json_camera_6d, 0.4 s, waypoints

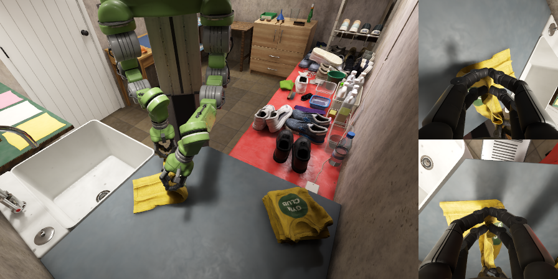R -181 54 854, 1 73 68, 96 -20 21, 0, tips 19 -3 147, 18 6 148, -18 8 148, -18 -8 147. L -143 160 737, -40 70 59, -91 -35 -20, 0, tips 18 4 147, 18 -5 148, -18 -8 145, -18 8 145. Base. Camera 1621, -5 -72 -69
{"right": {"position": [-0.181, 0.054, 0.854], "rotation": [-0.291, -0.653, 0.699, 0.957, -0.204, 0.208], "gripper": 0.000, "thumb": [0.019, -0.003, 0.147], "index": [0.018, 0.006, 0.148], "middle": [-0.018, 0.008, 0.148], "ring": [-0.018, -0.008, 0.147]}, "left": {"position": [-0.143, 0.160, 0.737], "rotation": [-0.071, 0.619, -0.783, -0.914, -0.355, -0.198], "gripper": 0.000, "thumb": [0.018, 0.004, 0.147], "index": [0.018, -0.005, 0.148], "middle": [-0.018, -0.008, 0.145], "ring": [-0.018, 0.008, 0.145]}, "base": [0.000, 0.000, 0.000]}

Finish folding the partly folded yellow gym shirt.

{"right": {"position": [-0.288, 0.096, 0.849], "rotation": [-0.285, -0.657, 0.698, 0.958, -0.220, 0.185], "gripper": 0.000, "thumb": [0.019, 0.025, 0.128], "index": [0.018, -0.035, 0.118], "middle": [-0.018, -0.034, 0.118], "ring": [-0.018, 0.033, 0.119]}, "left": {"position": [-0.250, 0.204, 0.735], "rotation": [-0.073, 0.593, -0.802, -0.945, -0.297, -0.134], "gripper": 0.000, "thumb": [0.018, -0.023, 0.129], "index": [0.018, 0.036, 0.117], "middle": [-0.018, 0.026, 0.123], "ring": [-0.018, -0.027, 0.122]}, "base": [0.000, 0.000, 0.000]}
